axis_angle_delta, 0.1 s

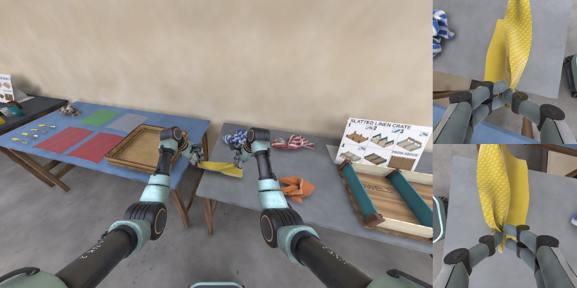R 636 -111 154, 21 25 -94, 98 -12 18, 0, tips 0 -11 146, 12 6 147, -12 6 147. L 657 88 156, 21 -43 -88, -96 8 -27, 0, tips 0 5 142, 12 -4 144, -12 -5 145. Base. Head 0 42. Camera 136 0 741, 74 0 -67, 0 -100 0

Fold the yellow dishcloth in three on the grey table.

right position: 0.2 0.1 2.8; rotation: 0.30 -0.82 0.49 5.1; thumb: 0.0 2.3 -1.2; index: 0.0 -1.7 -0.9; middle: 0.0 -1.8 -0.9
left position: -0.4 1.1 1.9; rotation: 0.18 -0.84 0.52 2.9; thumb: 0.0 -2.1 -1.3; index: 0.0 1.7 -0.9; middle: 0.0 1.8 -0.9
base: 0.0 0.0 0.0
